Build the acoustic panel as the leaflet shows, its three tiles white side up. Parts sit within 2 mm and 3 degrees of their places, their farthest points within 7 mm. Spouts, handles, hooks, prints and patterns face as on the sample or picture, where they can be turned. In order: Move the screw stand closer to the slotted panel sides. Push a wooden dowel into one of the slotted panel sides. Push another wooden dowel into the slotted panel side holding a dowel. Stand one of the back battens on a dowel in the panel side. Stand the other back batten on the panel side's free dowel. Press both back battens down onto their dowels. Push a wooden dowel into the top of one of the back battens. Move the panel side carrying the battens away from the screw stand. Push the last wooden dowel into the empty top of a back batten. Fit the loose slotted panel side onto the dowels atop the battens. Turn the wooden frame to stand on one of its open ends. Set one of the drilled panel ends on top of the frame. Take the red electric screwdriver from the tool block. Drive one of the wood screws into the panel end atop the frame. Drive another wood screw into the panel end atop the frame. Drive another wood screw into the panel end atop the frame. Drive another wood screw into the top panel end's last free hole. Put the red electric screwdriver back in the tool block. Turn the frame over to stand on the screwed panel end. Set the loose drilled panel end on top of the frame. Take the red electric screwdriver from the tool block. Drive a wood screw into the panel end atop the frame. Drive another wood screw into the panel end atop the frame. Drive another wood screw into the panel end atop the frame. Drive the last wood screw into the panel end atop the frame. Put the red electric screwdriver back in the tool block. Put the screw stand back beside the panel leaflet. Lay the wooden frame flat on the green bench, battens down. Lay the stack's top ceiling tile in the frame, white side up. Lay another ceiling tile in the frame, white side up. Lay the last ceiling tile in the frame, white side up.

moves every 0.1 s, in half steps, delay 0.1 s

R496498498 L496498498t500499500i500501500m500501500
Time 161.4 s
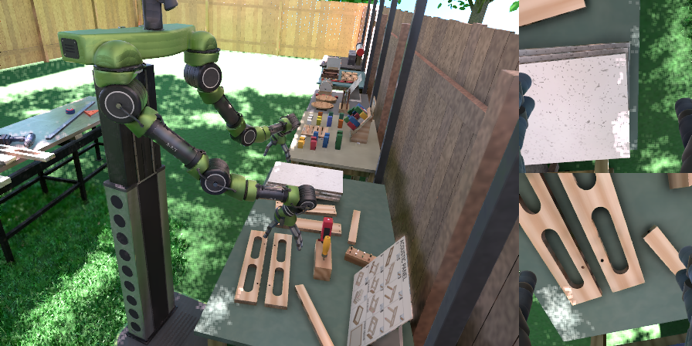C528 R536722528500600500592500460126t500425646i512574647m488574647e469644511 L537711707500600500408500540126t500575645i512426647m488426647e488653642

L496498498502496496500t500491500i500509500m500509500
R494500498499502497500 L496498498504492491500t500488500i500512500m500512500
R493502497500504496500 L498502499504484484500t500489500i500511500m500511500
R492504494499504491500 L500506500507476479500t500489500i500511500m500511500
R490508492499504491500 L504512502506466474500t500489500i500511500m500511500
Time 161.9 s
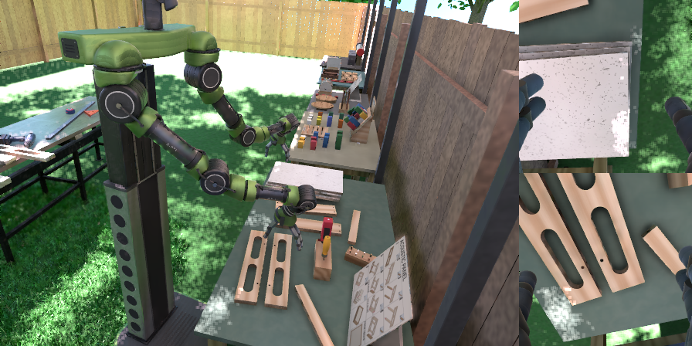C528 R536723528501600500591499459126t500425646i512574647m488574647e467645511 L538711707506600502406505534104t500561646i512440647m488440647e486655642

R487512488500506489500 L508518506507460473500t500489500i500511500m500511500
R484516487498506488500 L515524506504456474500t500496500i500503500m500503500
R481520483499506487500 L520526508502454475500t500479499i500516500m500516500
R476524479498508484500 L527526509499454476500t500497500i500502500m500502500
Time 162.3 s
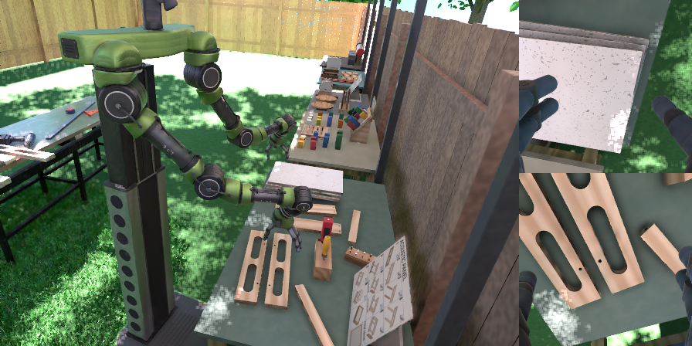C528 R535724526506600499590494457126t500425646i512574647m488574647e462651510 L540714708517598507403516516086t500552646i512449647m488449647e484656642

R473526476498508484500 L530524510497452477500t500479498i500517499m500517499
R468528472499508482500 L533522509494452478500t500507500i500496500m500496500
R467530471499508482500 L535518510491452479500
R463530470499508482500 L539510510489452478500i500492500m500492500
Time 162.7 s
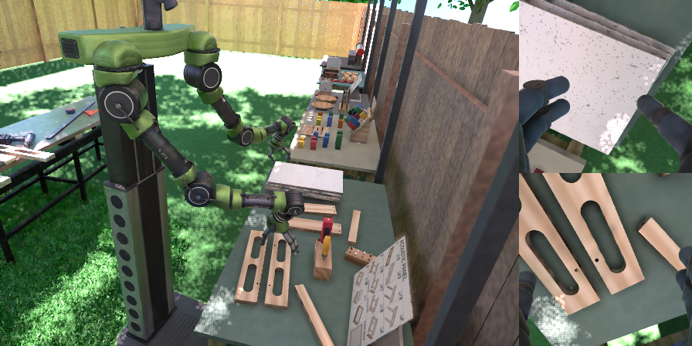C528 R532729523515599498587486453126t500425646i512574647m488574647e452658508 L545718710526596511404527492066t500541646i512458647m488458647e486654645

R461528469498508484500 L542504509487454479500
R457526467498508484500 L545496506487454479500
R456524465497508486500 L546490504485454479500
R454522466499508487500 L546480504485454479500
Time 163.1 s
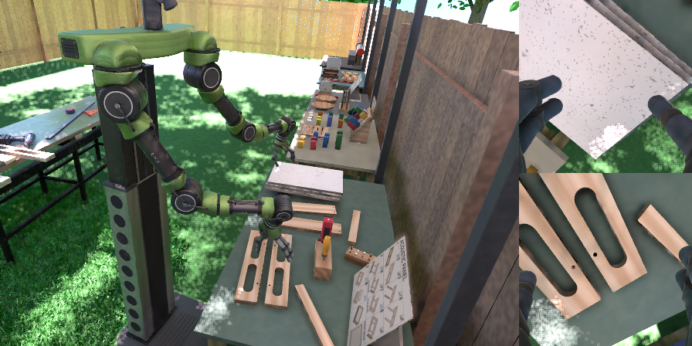C528 R526733518523597496584478450126t500425646i512574647m488574647e441664506 L552719711533593512412536467080t500549646i512452647m488452647e489650649

R454518466499508487500 L547472502483454478500
R454514466500506489500 L549464501483454478500
R452510465500506489500 L548456498481456477500
R451504467499506491500 L549448496482456480500
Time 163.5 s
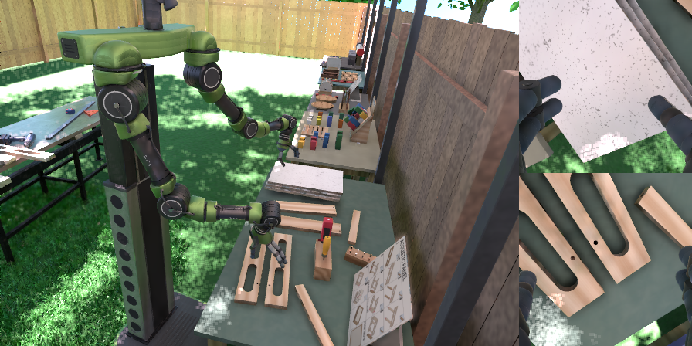C528 R520736513529596495580473447126t500425646i512574647m488574647e431668504 L560716711540590514427541445080t500549646i512452647m488452647e490647652

R450502469499506493500 L549440496482456480500
R450496469500506494500 L551432493482454480500
R450494469 L549424492482454480500
R449488470502504496500 L548416489482454480500
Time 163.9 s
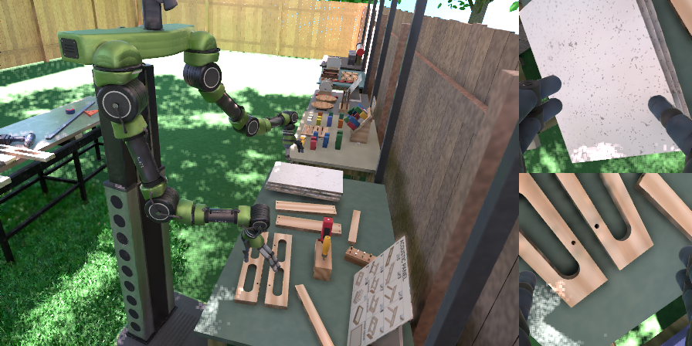C528 R513736509533594494577470444126t500425646i512574647m488574647e421670503 L568707711546587516447542426080t500549646i512452647m488452647e491645653

R449484470 L546410489482454482500
R451480473501504498500 L547406487481454483500
R452478474 L545402486480454485500
R453474476502504501500 L543400485481452488500
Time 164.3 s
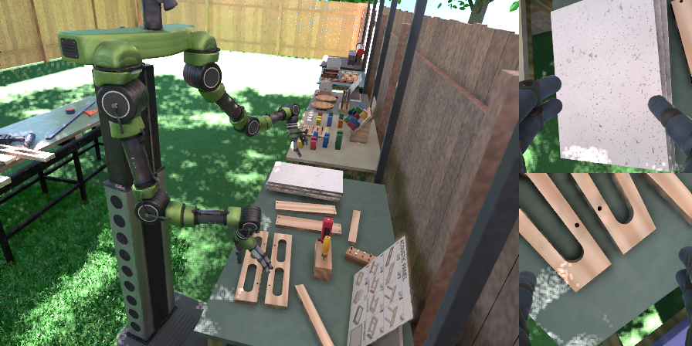C528 R505733504534594494576469442126t500425646i512574647m488574647e413672503 L576692710550584520474537411080t500549646i512452647m488452647e492645652

R455472479 L541398484480452490500
R458470481504502502500 L537400483477454493500
R462472482 L535402484474454494500
R467472486504502502500 L530408484472456495500
